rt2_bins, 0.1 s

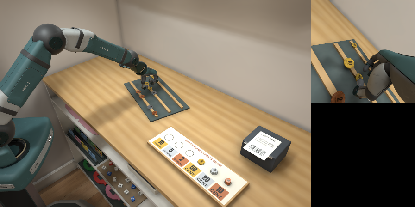R 540 478 24, 0 0 -100, 72 69 0, 14, tips 18 26 106, 18 67 108, 6 43 74. Camera 605 -563 694, -3 80 -60, 100 0 -6

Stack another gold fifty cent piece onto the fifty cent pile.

0 128 128 125 128 128 128 217 128 128 128 128 128 128 128 128 128
